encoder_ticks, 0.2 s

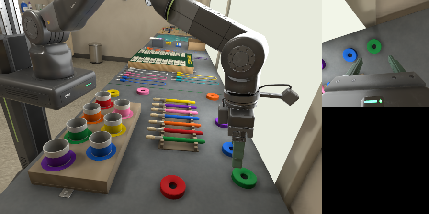R joints 12 69 41 2 61 -14, 772 -216 85, 16 0 -99, 0 -100 0, 78. Torso joints 458. Camera 693 -635 382, -23 86 -46, 95 30 7
2190,2834,2511,2076,2743,1894,78,458

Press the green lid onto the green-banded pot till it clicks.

2182,2883,2422,2072,2772,1906,78,458
